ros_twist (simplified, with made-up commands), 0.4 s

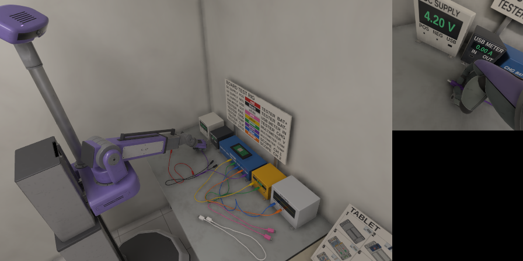R 652 222 -4, 4 29 -96, 99 -12 0, 0, tips 18 37 104, 20 56 102, 7 35 83, -8 30 75, -17 31 66. Base. Camera 27 -969 1098, 38 73 -57, 84 -53 -12

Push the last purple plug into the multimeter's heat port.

twist: {linear: {x: -0.001, y: 0.000, z: 0.041}, angular: {x: 0.00, y: 0.00, z: 0.00}}
gripper: {position: 0.000}
thumb: {thumb_x: 0.001, thumb_y: 0.009, thumb_z: -0.005}
index: {index_x: 0.001, index_y: -0.004, index_z: 0.001}
middle: {middle_x: 0.000, middle_y: -0.004, middle_z: -0.012}
ring: {ring_x: 0.000, ring_y: -0.003, ring_z: -0.011}
little: {little_x: 0.000, little_y: 0.000, little_z: -0.014}
cmd_vel: {linear: {x: 0.000, y: 0.000}, angular: {z: 0.000}}
